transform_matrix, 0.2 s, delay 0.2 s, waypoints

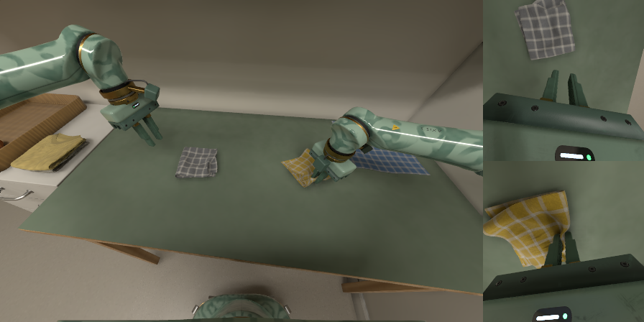R 488 -246 816, 4 3 -100, -91 -42 -5, 8. L 538 251 940, -4 -15 -99, -91 42 -3, 19. Base. Head 0 50. Camera 193 0 1253, 64 0 -77, 0 -100 0
right matrix: 0.417 -0.908 0.042 0.488 -0.909 -0.416 0.027 -0.246 -0.007 -0.049 -0.999 0.816; gripper: 0.008
left matrix: -0.423 -0.905 -0.040 0.538 -0.893 0.424 -0.150 0.251 0.153 -0.028 -0.988 0.940; gripper: 0.019
base: 0.000 0.000 0.000
head: 0.000 0.874

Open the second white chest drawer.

right matrix: 0.423 -0.905 0.043 0.490 -0.906 -0.422 0.029 -0.246 -0.008 -0.052 -0.999 0.823; gripper: 0.005
left matrix: -0.423 -0.905 -0.041 0.538 -0.893 0.424 -0.150 0.251 0.153 -0.027 -0.988 0.940
base: 0.000 0.000 0.001
